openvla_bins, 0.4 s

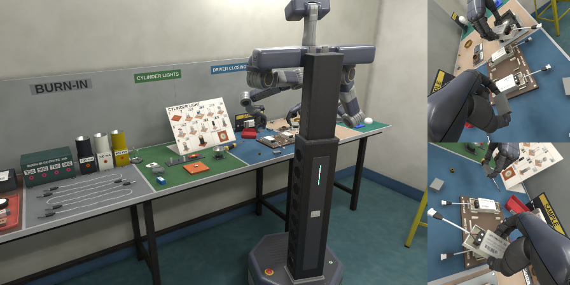R 516 -120 1983, 4 94 35, -99 -1 14, 39, tips 14 19 124, 23 73 126, 6 73 126, -10 42 56, -22 42 51. L 284 -78 1905, 3 93 36, -76 25 -59, 24, tips 15 -20 124, 15 -73 125, 6 -45 62, -10 -43 56, -22 -42 51. Base. Camera 733, -3 -93 -36

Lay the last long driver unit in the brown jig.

65 153 139 125 39 95 63 129 128 129 128 128 128 128 128 128 128 128 128 128 128 128 128 128 128 128 128 128 24 128 128 128 128 128 128 128 128 128 128 128 128 128 128 128 128 128 128
